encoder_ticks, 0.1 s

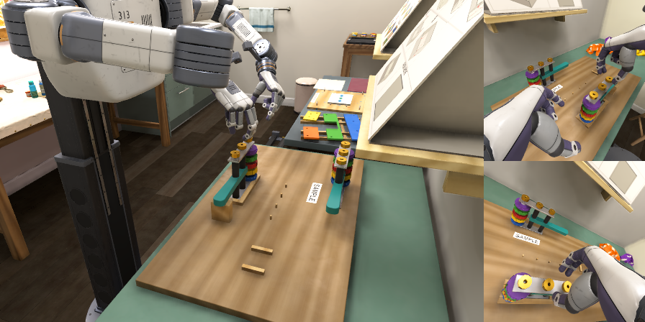R joints 85 0 -102 119 56 -110 139, 370 55 202, 0 0 -100, 93 -36 0, 37, tips 15 21 124, 23 73 125, 6 73 125, -10 41 65, -22 40 59. L joints 91 91 -120 125 118 -28 -10, 362 240 191, -26 -53 -81, -89 45 0, 48, tips 15 -3 125, 15 -90 126, 6 -43 74, -10 -41 66, -21 -39 60. Torso joints 800. Base. Camera 687 -747 567, -32 83 -46, 93 36 -1
3016,2049,882,3401,2680,795,3625,37,15,21,124,23,73,125,6,73,125,-10,41,65,-22,40,59,3089,3079,681,3472,3396,1727,1939,48,15,-3,125,15,-90,126,6,-43,74,-10,-41,66,-21,-39,60,800,0,0,2048

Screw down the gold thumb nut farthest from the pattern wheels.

3067,2098,841,3462,2659,882,3562,37,15,20,124,23,74,125,6,73,125,-10,40,66,-21,39,60,2997,3029,700,3430,3625,1793,1778,48,15,-3,125,15,-90,125,6,-44,74,-10,-41,65,-22,-39,59,797,0,0,2048
